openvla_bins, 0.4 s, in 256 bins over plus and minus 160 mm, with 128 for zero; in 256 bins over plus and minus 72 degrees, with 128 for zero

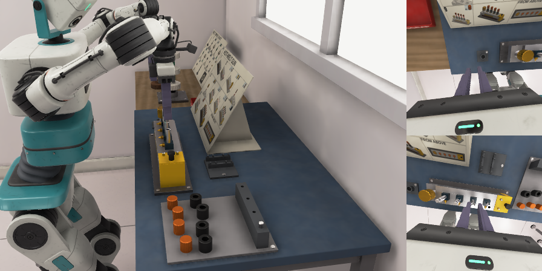R -110 -66 1220, 2 90 43, 16 42 -89, 21. L -194 -227 1538, 1 91 42, 24 41 -88, 21. Base. Camera 627, -1 -90 -43

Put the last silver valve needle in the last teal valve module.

165 147 71 127 128 128 47 128 128 128 128 128 128 41 128 128 128
